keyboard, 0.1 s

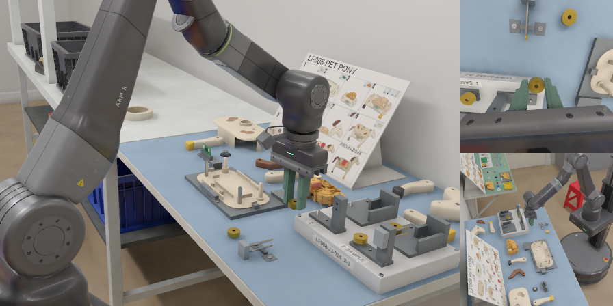R 146 462 958, 0 100 0, -63 0 78, 25. Base. Camera 545, 1 36 93, 100 -3 0

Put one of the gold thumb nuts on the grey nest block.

> d10 r4 w5 q8 x9
